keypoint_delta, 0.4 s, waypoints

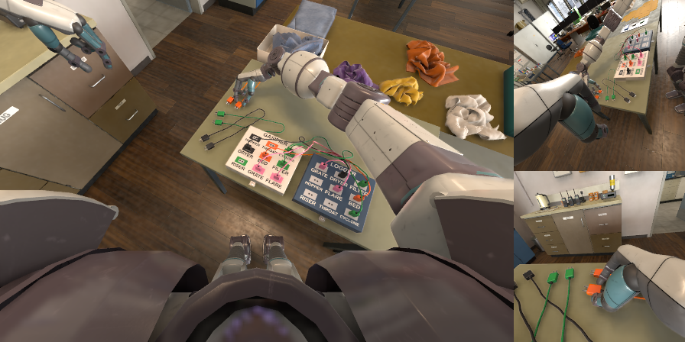R -83 677 647, -35 77 -53, -82 2 57, 10, tips 22 36 153, 23 78 155, 9 54 92. L -462 344 463, -1 100 0, -96 -1 -26, 19, tips 21 -31 153, 22 -86 155, 9 -55 93. Base. Head 0 69. Camera 697, 0 93 36, 100 0 0

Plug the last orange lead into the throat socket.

R500503500492500506509500494t501516496i502485495m500500494 L500500500496501499504501501t500501501i500500500m500500500 B500500500
